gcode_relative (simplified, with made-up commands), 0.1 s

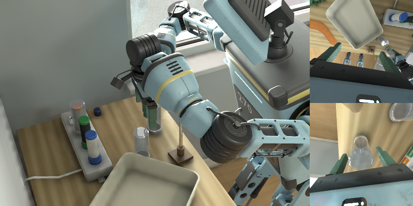R 330 -344 119, 1 -1 -100, 88 47 0, 83. L 468 0 426, 0 0 -100, 0 -100 0, 110. Base. Camera 729 874 1201, -24 -73 -63, -95 32 -1

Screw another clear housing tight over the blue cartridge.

T1 G91 G1 X0.0 Y0.0 Z0.0 A0.0 B0.0 C0.0 S46.4
